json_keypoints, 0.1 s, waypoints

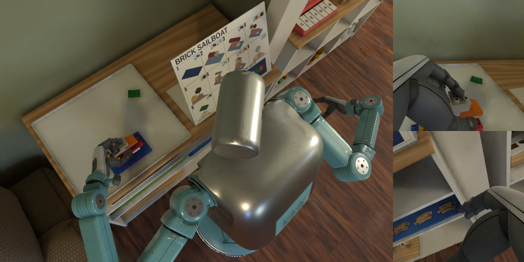R 77 -422 738, 26 79 -55, 76 -52 -40, 96, tips 15 -12 123, 21 106 124, 4 106 125. L 428 268 921, -2 -78 -63, -100 7 -5, 22, tips 15 -21 124, 18 -72 125, 6 -44 74. Base. Camera 99 328 1823, 22 -29 -93, -69 -72 6
{"right": {"points": [45.6, -517.0, 804.1, 32.8, -391.4, 761.3, 120.4, -451.8, 715.2], "thumb": [15.0, -12.0, 123.1], "index": [21.2, 105.6, 124.2], "middle": [4.0, 106.3, 125.3]}, "left": {"points": [430.8, 361.7, 996.3, 407.0, 269.8, 919.9, 449.0, 266.9, 921.9], "thumb": [15.0, -21.0, 124.2], "index": [17.9, -72.4, 125.4], "middle": [5.8, -43.7, 73.8]}, "base": [0.0, 0.0, 0.000]}

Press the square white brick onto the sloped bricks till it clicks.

{"right": {"points": [46.8, -516.2, 805.2, 33.9, -390.7, 762.2, 121.5, -451.1, 716.0]}, "left": {"points": [433.1, 360.0, 984.5, 406.3, 269.2, 907.6, 449.3, 266.0, 908.6], "thumb": [15.2, -21.2, 124.2], "index": [14.9, -73.0, 125.5], "middle": [5.8, -43.8, 74.2]}, "base": [-0.3, 0.0, -0.001]}
